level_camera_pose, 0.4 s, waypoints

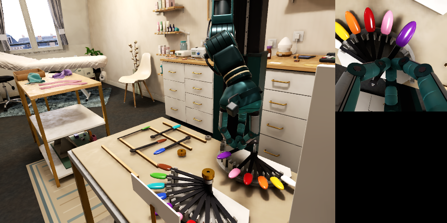R 162 279 484, -2 100 -1, -53 0 85, 0, tips 0 -9 153, 6 4 153, -6 4 152. Base. Camera 377, -2 35 93, 100 6 0
R540570371498600499447500585000t500500500i500500500m500500500 B500500500

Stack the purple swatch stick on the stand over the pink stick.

R540572371498600499448500585000t500510495i488493493m511494493
